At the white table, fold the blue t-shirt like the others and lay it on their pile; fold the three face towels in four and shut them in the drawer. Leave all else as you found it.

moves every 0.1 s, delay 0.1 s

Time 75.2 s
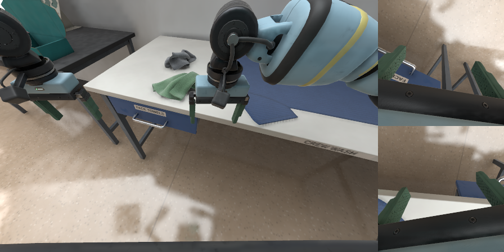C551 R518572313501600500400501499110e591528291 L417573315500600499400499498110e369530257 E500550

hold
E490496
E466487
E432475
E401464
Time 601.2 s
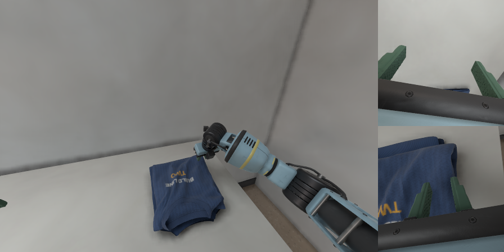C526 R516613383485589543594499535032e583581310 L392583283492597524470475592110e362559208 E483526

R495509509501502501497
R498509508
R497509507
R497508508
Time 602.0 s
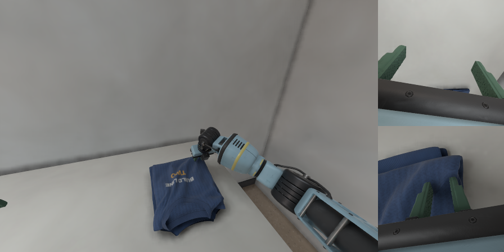C526 R513621390485588545595500532029e575583311 L392583283492597524470475592110e362559208 E483526

R497508507
R498505504
hold
hold
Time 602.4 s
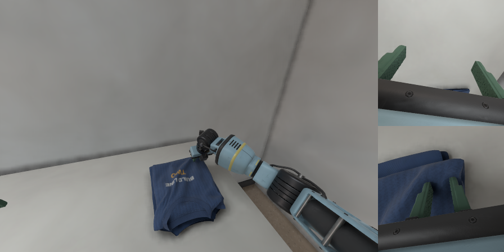C526 R512624392485588545595500532029e572583311 L392583283492597524470475592110e362559208 E483526

hold
R500503501
R500505502
R499504502
hold
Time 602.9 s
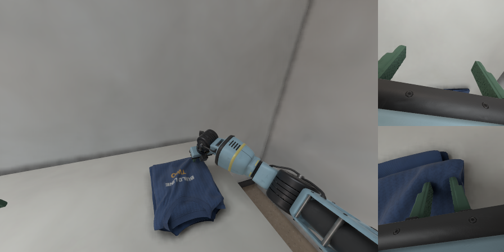C526 R512625393485588545595500532029e572583311 L392583283492597524470475592110e362559208 E483526

hold
hold
R500503500
R500505500
hold
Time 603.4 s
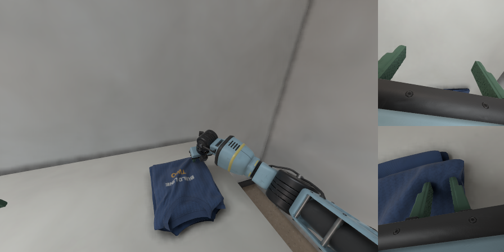C526 R512625393485588545595500532029e571583311 L392583283492597524470475592110e362559208 E483526

R500502500
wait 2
R500502500
R500504500
hold
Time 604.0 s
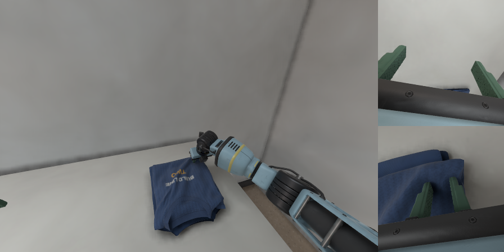C526 R512626393485588545595500532029e571584311 L392583283492597524470475592110e362559208 E483526

hold
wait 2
R500499500
R500495500
R500492500
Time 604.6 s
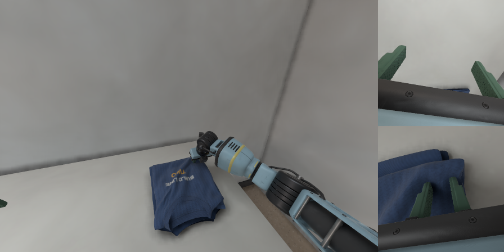C526 R512626393485588545595500532029e571584311 L392583283492597524470475592110e362559208 E483526

R500491501
R500491500
R500490500500500500506
R502486498
